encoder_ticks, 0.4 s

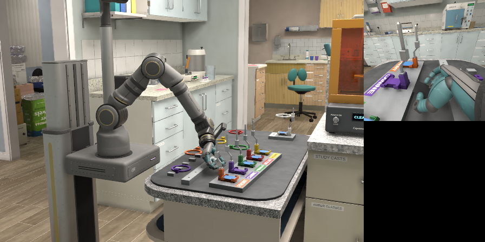R joints -9 35 16 114 97 -66 26, 512 9 30, 72 -18 -67, -26 -97 -2, 16, tips 14 19 90, 14 58 92, 6 37 57. Torso joints 476. Base. Camera 968 -1320 481, -41 89 -19, 91 41 -1
1944,2448,2230,3347,3156,1297,2346,16,14,19,90,14,58,92,6,37,57,476,0,0,2048

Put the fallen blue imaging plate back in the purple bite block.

1942,2394,2254,3384,3182,1299,2299,14,13,19,90,15,56,90,6,37,58,476,0,0,2048
